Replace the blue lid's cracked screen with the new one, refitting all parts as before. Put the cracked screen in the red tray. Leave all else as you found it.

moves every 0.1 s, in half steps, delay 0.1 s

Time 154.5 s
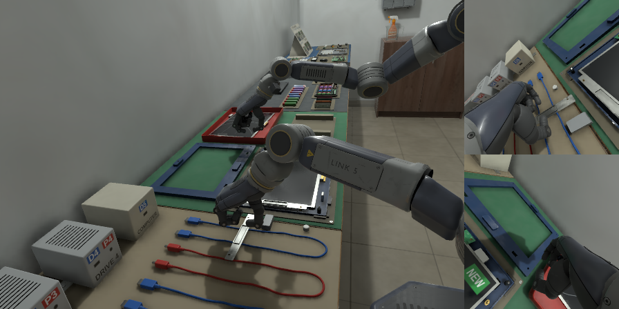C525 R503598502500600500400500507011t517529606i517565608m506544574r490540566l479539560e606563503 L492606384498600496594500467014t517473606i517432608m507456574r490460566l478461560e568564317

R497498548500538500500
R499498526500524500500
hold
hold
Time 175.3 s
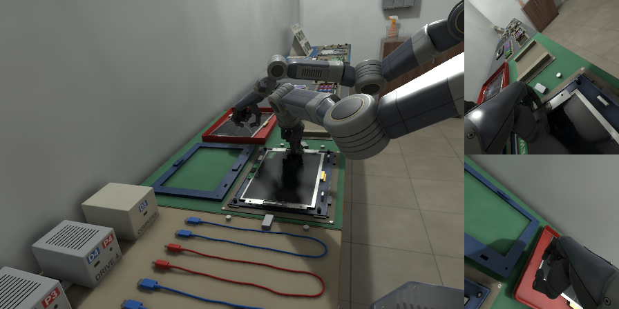C525 R502598513500600500406500533011t517529606i517565608m506544574r490540566l479539560e605561503 L539610479496600502463500407004t518468607i518441608m506457569r490459561l478460555e550553381

hold
hold
hold
hold
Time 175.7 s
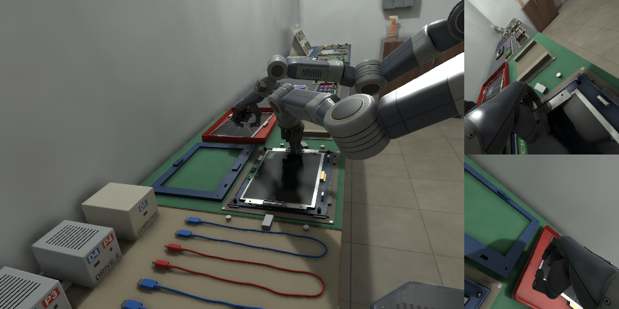C525 R502598513500600500406500533011t517529606i517565608m506544574r490540566l479539560e605561503 L539610479496600502463500407004t518468607i518441608m506457569r490459561l478460555e550553381

L502502498
L502502498500498502500
L502502498500496502500
L502502500500496500500
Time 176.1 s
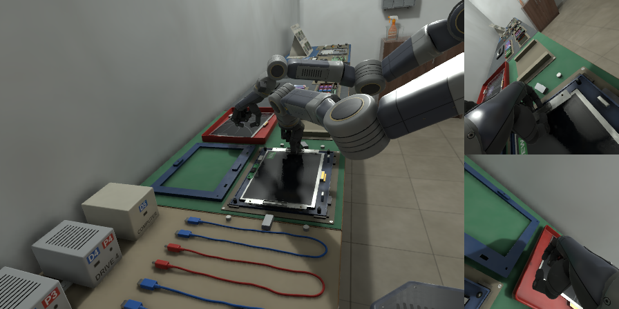C525 R502598513500600500406500533011t517529606i517565608m506544574r490540566l479539560e605561503 L539610479496600502464500407004t518469607i518442607m506457569r490459561l478460555e550553381

hold
L502504498t500496497i501504499
L503504496500502500500
hold
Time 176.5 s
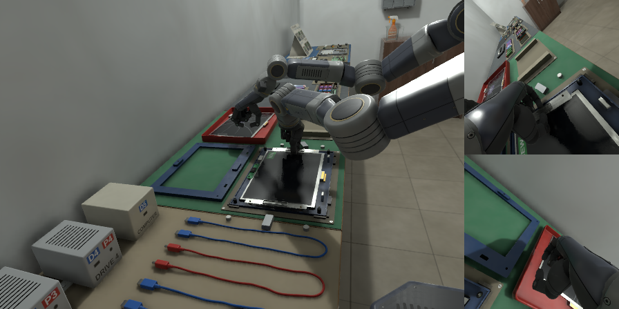C525 R502598513500600500406500533011t517529606i517565608m506544574r490540566l479539560e605561503 L539610479496600502465500406004t518468607i519442607m506457569r490459561l478460555e550553381

L502504498
hold
hold
L502498498
L502494498
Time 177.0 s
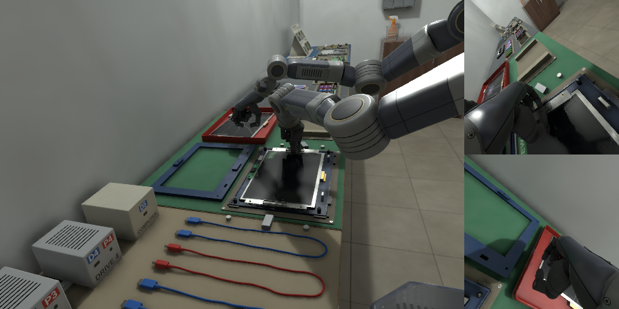C525 R502598513500600500406500533011t517529606i517565608m506544574r490540566l479539560e605561503 L539610479496600501465500406004t518468607i519442607m506457569r490459561l478460555e550553381

L502488498
L502482498
hold
hold
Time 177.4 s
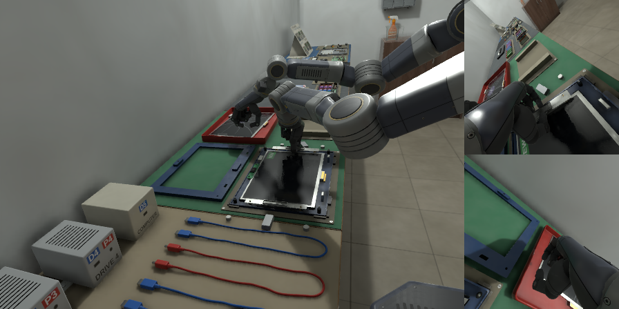C525 R502598513500600500406500533011t517529606i517565608m506544574r490540566l479539560e605561503 L540607480496600501465500406004t518468607i519441608m506457569r490459561l478460555e549552381

hold
hold
hold
L501502496500496500500
L501506496500494500500e496496497
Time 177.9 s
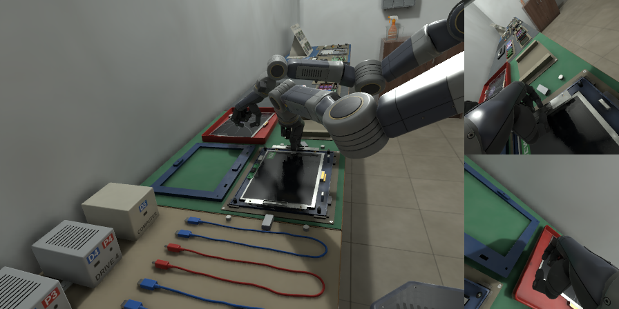C525 R502598513500600500406500533011t517529606i517565608m506544574r490540566l479539560e605561503 L540607479496600501465500406004t518468607i519441608m506457569r490459561l478460555e549552381

L500506498e498496500
R500498498 L500504498
hold
L502502498
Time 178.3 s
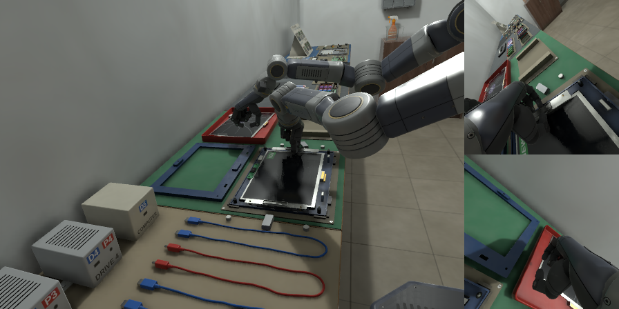C525 R502598513500600500406500533011t517529606i517565608m506544574r490540566l479539560e605561503 L539609479496600501467500406004t518468607i519441609m506457569r490459561l478460555e549552380

hold
L503500496
L501502496
hold
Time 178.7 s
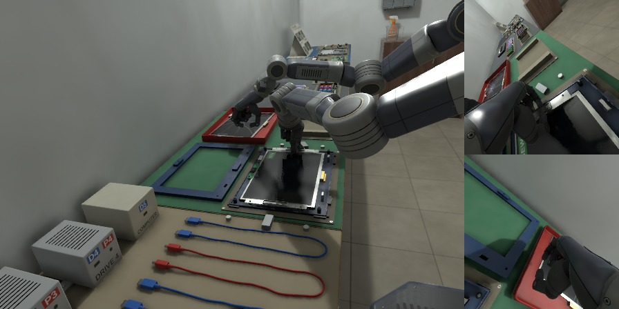C525 R502598513500600500406500533011t517529606i517565608m506544574r490540566l479539560e605561503 L539610479496600501467500406004t518468607i519441609m506457569r490459561l478460555e549552380

L502502498
L502502498
hold
hold
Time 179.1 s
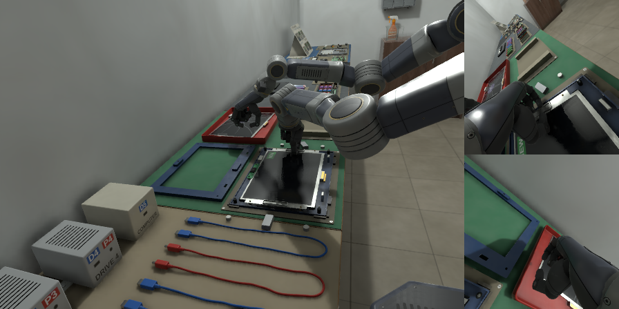C525 R502598513500600500406500533011t517529606i517565608m506544574r490540566l479539560e605561503 L539610479496600501467500406004t518468607i519441609m506457569r490459561l478460555e549553381

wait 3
Lt500498499i500502499
Lt500500501i500501500
Lt500502500i500499500
Lt500503500i500497500
Lt500505501i500495500
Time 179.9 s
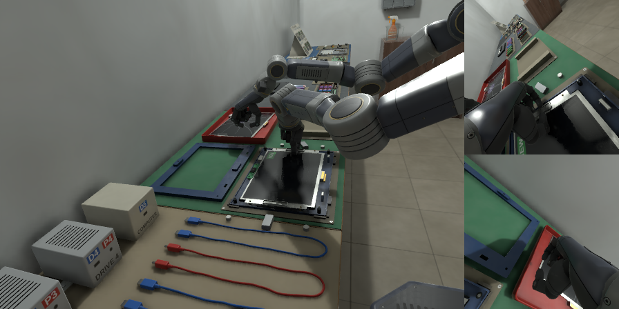C525 R502598513500600500406500533011t517529606i517565608m506544574r490540566l479539560e605561503 L540610479496600501467500406004t517468607i519441609m506457569r490459561l478460555e549553381

Lt500508501i499491499m500500501r500500501l500500501
Lt499511500i499491499m500500503r500500502l500500502
Lt499511500i499494499m500500504l501501503
Lt499507499m500500504r500500502
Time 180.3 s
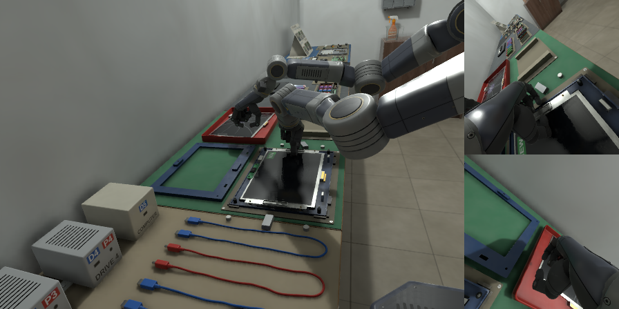C525 R502598513500600500406500533011t517529606i517565608m506544574r490540566l479539560e605561503 L540610479496600501467500406019t517478607i518431608m506457571r490459562l478460556e549553381

Lt499504499i499500500r500500502l500500502
hold
Lt501500500r500501502l500500501
Lt501499500
Lt501498500
Lt501498500
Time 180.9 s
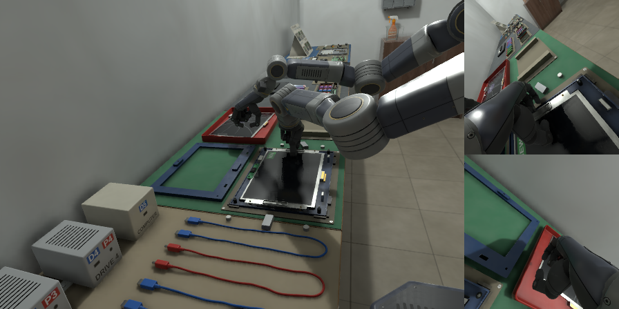C525 R502598513500600500406500533011t517529606i517565608m506544574r490540566l479539560e605561503 L539610479496600501467500406023t517482606i517430608m506457574r490460566l479461559e549553381

Lt500498500
L502494498t500498500
L502486498t499498500
L500478498t500497500
L501472496t500498500
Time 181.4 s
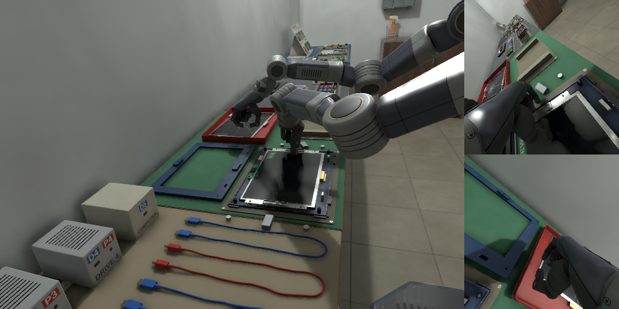C525 R502598513500600500406500533011t517529606i517565608m506544574r490540566l479539560e605561503 L540609480496600501467500406020t517479606i517430608m506457574r490460566l479461559e549552381

L501474496
hold
hold
hold
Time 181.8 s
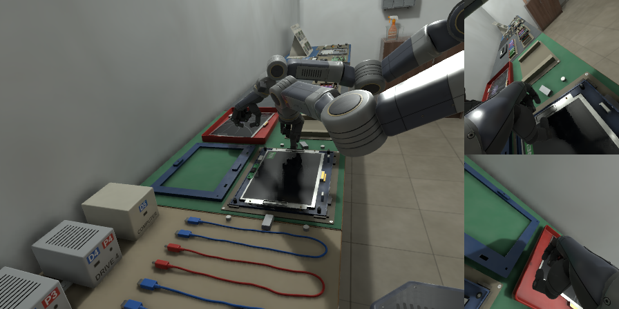C525 R502598513500600500406500533011t517529606i517565608m506544574r490540566l479539560e605561503 L539605479496600501467500406018t517477606i517430608m506457574r490460566l479461559e548551380

hold
hold
L502480498t500496500i500505500
R501496496 L502460498
R499484484 L501450496t500496500
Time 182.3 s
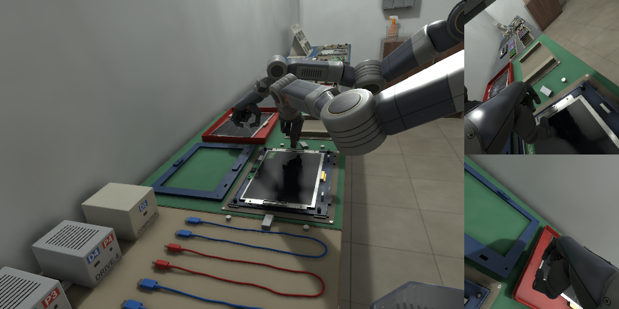C525 R502598513500600500406500533011t517529606i517565608m506544574r490540566l479539560e605561503 L540602479496600501467500406016t517475606i517432608m506457574r490460566l479461559e548550380

R496474465 L500454488500494500500t500501500
R489480437 L497470461500474500500t500498499i501504498m500500499r500500499l500500499e483490450
R484492414 L493488429500452500500t500502500i500501500m500500501r499500500l500500501e482502411
R481498403 L492496413502442498500t500497499i500503499m500500499r500500499l500500499e488512398
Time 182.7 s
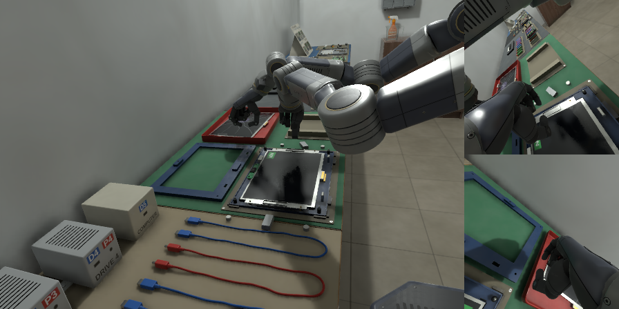C525 R500594504500600500406500533011t517529606i517565608m506544574r490540566l479539560e603560501 L539594474496600500480499402011t517473606i518436607m506457573r490460565l479461559e545547375

R480498401 L495498409503442496500t500499501i499498501m500499501r500500501l500500501
R481498405 L496498414500442498500i500498500
R483498407e466488465 L495498416500440498500
R483500407 L493500415500440498500
